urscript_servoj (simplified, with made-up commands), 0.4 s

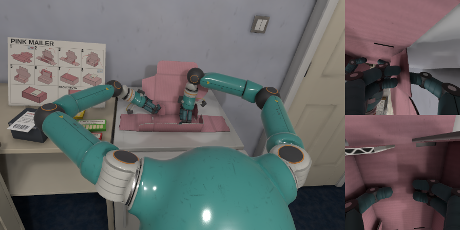R joints 123 48 -75 87 -78 87 69, 544 -28 3, -3 13 -99, -100 4 4, 33, tips 0 -25 129, 12 24 130, -12 25 131. L joints 103 72 -69 91 -41 43 34, 618 79 40, 19 -85 -49, 97 24 -4, 10, tips 0 14 127, 12 -11 128, -12 -15 128. Torso joints 321. Base. Camera -311 214 627, 81 -18 -55, -15 -98 11
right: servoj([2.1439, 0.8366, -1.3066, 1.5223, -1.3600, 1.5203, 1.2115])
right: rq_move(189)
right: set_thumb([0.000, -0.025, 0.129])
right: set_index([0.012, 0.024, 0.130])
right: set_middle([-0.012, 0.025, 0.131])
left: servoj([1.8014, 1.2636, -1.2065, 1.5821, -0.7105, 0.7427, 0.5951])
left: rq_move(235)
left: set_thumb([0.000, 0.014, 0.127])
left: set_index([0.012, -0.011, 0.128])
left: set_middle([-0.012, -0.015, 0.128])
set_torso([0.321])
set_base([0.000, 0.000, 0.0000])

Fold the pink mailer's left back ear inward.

right: servoj([2.1299, 0.8342, -1.3121, 1.5206, -1.3604, 1.5117, 1.2072])
right: rq_move(176)
right: set_thumb([0.000, -0.029, 0.131])
right: set_index([0.012, 0.029, 0.133])
left: servoj([1.8014, 1.2617, -1.2069, 1.5821, -0.7103, 0.7419, 0.5954])
left: rq_move(255)
left: set_thumb([0.000, 0.006, 0.123])
left: set_index([0.012, -0.003, 0.125])
left: set_middle([-0.012, -0.011, 0.126])
set_base([0.000, 0.000, -0.0001])
